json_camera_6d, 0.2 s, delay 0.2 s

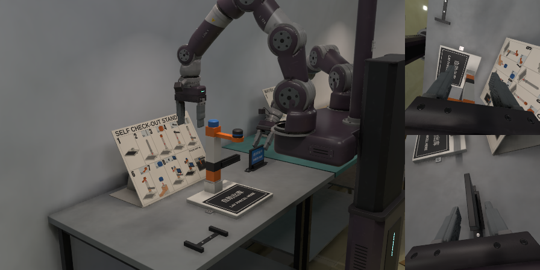R 262 49 1959, -43 83 -35, -78 -15 61, 47. L -39 -43 1446, 1 96 27, -84 -14 53, 67. Base. Camera 676, -1 -96 -27
{"right": {"position": [0.262, 0.049, 1.959], "rotation": [-0.456, -0.533, -0.713, -0.778, -0.150, 0.610], "gripper": 0.047}, "left": {"position": [-0.039, -0.043, 1.446], "rotation": [-0.546, 0.229, -0.806, -0.838, -0.137, 0.529], "gripper": 0.067}, "base": [0.000, 0.000, 0.000]}

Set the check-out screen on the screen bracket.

{"right": {"position": [0.245, 0.085, 1.945], "rotation": [-0.458, -0.528, -0.715, -0.775, -0.157, 0.612], "gripper": 0.047}, "left": {"position": [-0.039, -0.043, 1.446], "rotation": [-0.546, 0.230, -0.806, -0.838, -0.136, 0.529], "gripper": 0.067}, "base": [0.000, 0.000, 0.000]}
